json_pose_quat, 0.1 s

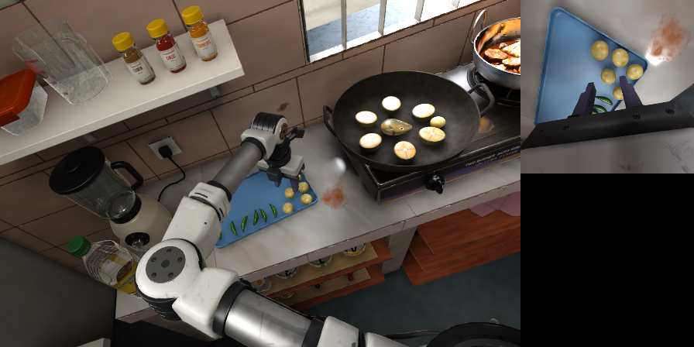R 754 69 708, 0 0 -100, -68 -73 0, 43. Base. Camera 288 102 1382, 62 3 -78, -25 -94 -24
{"arm": {"position": [0.754, 0.069, 0.708], "rotation": [0.000, 0.931, -0.366, -0.001], "gripper": 0.043}, "base": [0.000, 0.000, 0.000]}

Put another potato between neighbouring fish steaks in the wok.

{"arm": {"position": [0.754, 0.069, 0.687], "rotation": [0.001, 0.931, -0.366, -0.001]}}
